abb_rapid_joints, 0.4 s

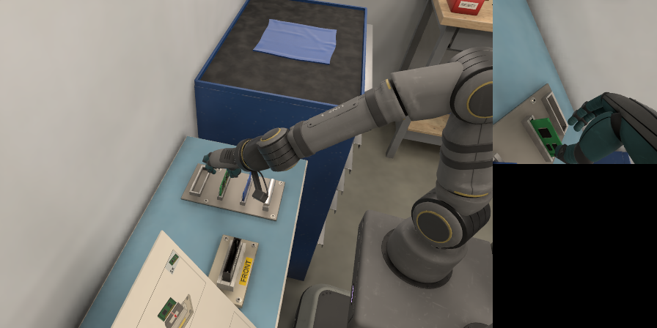R joints 36 10 45 121 -80 27 62, 518 -17 66, 13 -39 -91, 99 7 12, 31, tips 13 17 105, 17 61 106, 4 61 105. Torso joints 467. Camera 324 492 662, 18 -67 -72, -95 -31 4
MoveAbsJ [36.1,9.5,44.8,121.1,-80.1,26.8,62.1], vmax, fine, tool0;
g_MoveTo 31.2;
Set_thumb [12.9,17.2,104.8];
Set_index [17.4,60.9,105.8];
Set_middle [3.8,61.1,105.2];
Set_torso [467.4];

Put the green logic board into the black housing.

MoveAbsJ [34.1,12.4,43.4,122.3,-88.1,28.3,70.2], vmax, fine, tool0;
g_MoveTo 13.7;
Set_thumb [12.9,26.4,104.8];
Set_index [17.4,49.0,105.8];
Set_middle [3.8,52.5,105.3];
